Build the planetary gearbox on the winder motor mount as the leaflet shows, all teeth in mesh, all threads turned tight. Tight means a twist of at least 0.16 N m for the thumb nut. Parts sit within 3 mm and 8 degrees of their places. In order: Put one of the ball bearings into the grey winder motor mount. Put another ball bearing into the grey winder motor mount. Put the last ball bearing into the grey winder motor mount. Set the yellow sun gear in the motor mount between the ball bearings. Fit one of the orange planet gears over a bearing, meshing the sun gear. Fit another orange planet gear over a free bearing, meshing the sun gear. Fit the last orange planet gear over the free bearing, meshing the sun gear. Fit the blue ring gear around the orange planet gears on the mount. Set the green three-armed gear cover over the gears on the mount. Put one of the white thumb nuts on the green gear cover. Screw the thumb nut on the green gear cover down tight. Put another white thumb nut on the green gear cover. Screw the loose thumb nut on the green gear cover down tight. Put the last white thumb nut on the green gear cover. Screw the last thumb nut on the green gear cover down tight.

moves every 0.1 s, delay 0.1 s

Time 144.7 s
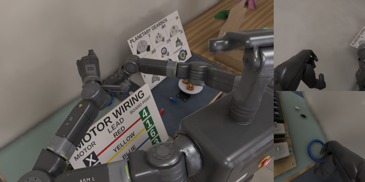C546 R471729467500600500400500506014t517526607i517567608m506543574r490540566l479539559e570674446 L458653432473567569510573433029t515484607i516423607m506457574r490460566l478461559e441655311

R499509501
R498516501500501500500
R498519501e491501493
R499518500e493499494
R501513501e495499496
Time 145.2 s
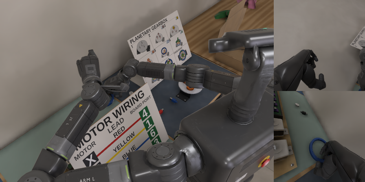C546 R470736467500600500400500507014t517526607i517567608m506543574r490540566l479539559e567675444 L458653432473567569510573433029t515484607i516423607m506457574r490460566l478461559e441655311

R501507501e497499496
R501504500e498498498
Re499497499
hold
hold
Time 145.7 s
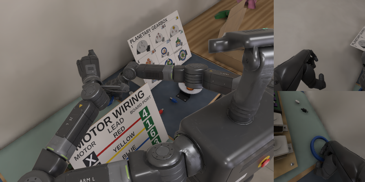C546 R470739468500600500400500507014t517526607i517567608m506543574r490540566l479539559e566674443 L458653432473567569510573433029t515484607i516423607m506457574r490460566l478461559e441655311

R502499499
Rt501505500i501495500
hold
Ri501495500
Ri500495500
Rt500501500i500495500
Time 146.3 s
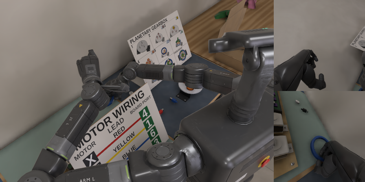C546 R470739468500600500400500507007t518531607i518562608m506543574r490540566l479539559e566674443 L458653432473567569510573433029t515484607i516423607m506457574r490460566l478461559e441655311

Rt500502500i501495500
Rt500503500i501494500
Rt500504500i501494500
Rt500501499i500498499
Rt500504497i500496496m500500498r500500498l500500499
Rt501507495i501494494m500500497r500500497l500500497
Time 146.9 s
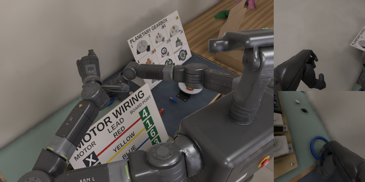C546 R470739468500600500400500507003t518532607i519557609m506543574r490540566l479539559e566674443 L458653432473567569510573433029t515484607i516423607m506457574r490460566l478461559e441655311

Ri501493496m500500497
Rt501508496i502492496m500500497r500500497l501500497
Rm500500497r500500497
Rm500500497l501501498
Rm500500497r500500497l500500498
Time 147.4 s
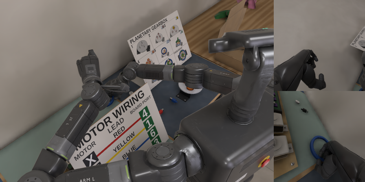C546 R470739468500600500400500507001t518534606i520557608m506544569r490540562l479539555e566674443 L458653432473567569510573433029t515484607i516423607m506457574r490460566l478461559e441655311

hold
Rt500507497m500500497r500501497l500500498
R501497500
R501495500m500500497r500501498l500501498
R501490499
R502485499m500501498r499501499l500501499
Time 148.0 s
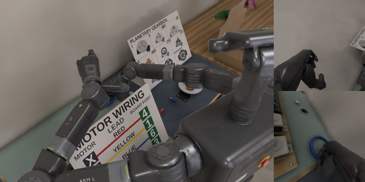C546 R470738468500600500400500507001t518534606i520557608m506544564r490541558l479540552e566674443 L458653432473567569510573433029t516484607i516423607m506457574r490460566l478461559e441655311

R505477500500501500500e510488512
R510470501e516485518
R519463501500502500500t501507496r500501499l500501499e527483525
R528461501500504500500e535483527
R538461502500505500500e544483529
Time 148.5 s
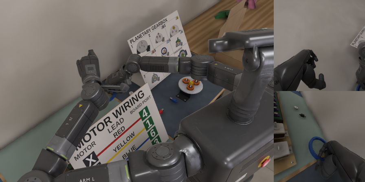C546 R474726468500600500400500509001t517534606i520557608m506545563r490542556l478542551e572669450 L458653432473567569510573433029t515484607i516423607m506457574r490460566l478461559e441655311

R545464502500506500500e549483527
R549466502500506500500
R549466502499507500500
R549465502499507500500
R549466502499507500500
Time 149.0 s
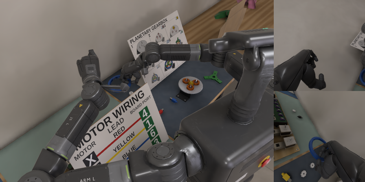C546 R495709469500600501402500519001t517534606i520557608m506545563r490542556l478542550e596661463 L458653432473567569510573433029t516484607i516423607m506457574r490460566l478461559e441655311

R550465503500506500500
R550466503500506500500e546481505
R549466503500506499500
R549466502499507499500
R549465502499507500500t502507497r500501500
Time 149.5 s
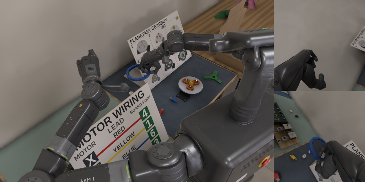C546 R518694470500600501404499530001t517534606i520557608m506545563r490542556l478542550e618653466 L458653432473567569510573433029t515484607i516423607m506457574r490460566l478461559e441655311

R549465503499507500500
R549465503500506500500
R549466502500506500500
R549465502500506500500
R549466502499507499500
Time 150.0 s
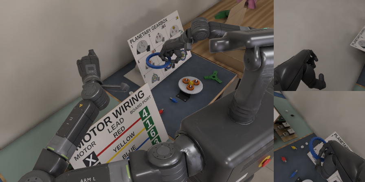C546 R542678472499600501408499540001t518534606i520556608m506545563r490543556l478542550e639647463 L458653432473567569510573433029t516484607i516423607m506457574r490460566l478461559e441655311

R548466503499507499500
R547469503500507499500e536488482
R544480502500506500500e534492480
R540494502500507500500e534499479
R534514501499507500500e530505479
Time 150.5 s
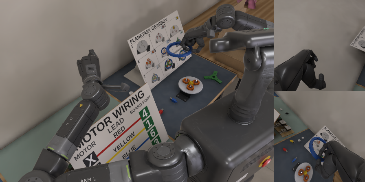C546 R564665473499600501413499550001t518534606i520556608m506545563r490543556l478542550e658641455 L459653432473567569510573433029t515484607i516423607m506457574r490460566l478461559e441655311

R528531501499508500500e527507479
R524544501500508500500
R522550501500508500500
R521553501500508500500
R519552501500508500500
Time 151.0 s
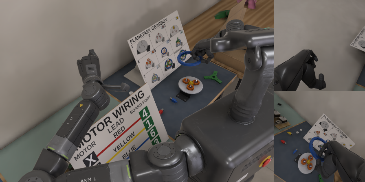C546 R577683474499600500421499561001t518534606i520556608m506545563r490543556l478542550e672645445 L459653432473567569510573433029t516484607i516423607m506457574r490460566l478461559e441655311

R515553500500506500500
R511552500500504500500
R506546500500502500500
R503537500
R501526500
